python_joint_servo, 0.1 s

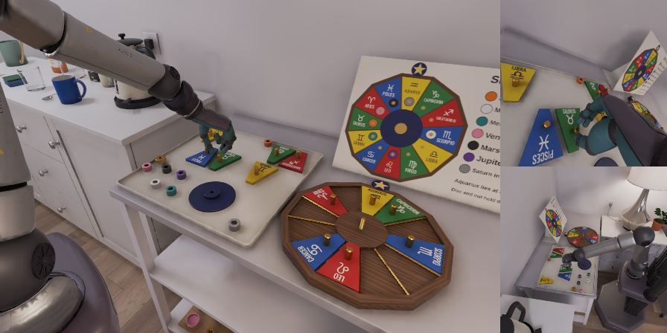R joints -53 26 -32 102 -25 32 68, 549 165 59, 0 0 -100, 92 -38 0, 16, tips 15 31 124, 23 61 126, 7 62 126, -9 40 66, -21 39 59. Torso joints 470. Base. Camera 133 -420 462, 56 62 -55, 73 -69 -3
arm.servo_j([-0.923, 0.457, -0.567, 1.781, -0.444, 0.562, 1.181])
arm.gripper.move(0.016)
arm.move_thumb(0.015, 0.031, 0.124)
arm.move_index(0.023, 0.061, 0.126)
arm.move_middle(0.007, 0.062, 0.126)
arm.move_ring(-0.009, 0.040, 0.066)
arm.move_little(-0.021, 0.039, 0.059)
torso.move(0.470)
base.move(0.000, 0.000, 0.000)

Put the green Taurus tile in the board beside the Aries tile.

arm.servo_j([-0.923, 0.502, -0.572, 1.801, -0.447, 0.506, 1.211])
arm.gripper.move(0.006)
arm.move_thumb(0.015, 0.035, 0.124)
arm.move_index(0.023, 0.054, 0.126)
arm.move_middle(0.007, 0.057, 0.125)
arm.move_little(-0.021, 0.040, 0.059)
